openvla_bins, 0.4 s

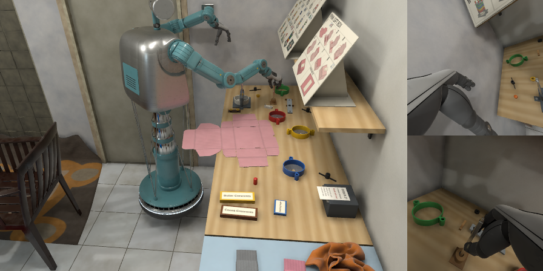R 463 -318 2109, 8 62 78, 99 3 -13, 8, tips 16 31 125, 15 65 126, 6 43 74. L 128 -626 2159, 5 85 53, -79 36 -50, 96, tips 15 12 123, 21 -106 124, 4 -106 125. Base. Camera 988, -5 -85 -53

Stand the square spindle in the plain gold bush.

128 128 128 128 128 128 1 128 133 128 129 121 128 128 128 128 128 128 128 128 128 128 255 128 128 128 128 128 128 128 128 128 128 128 128
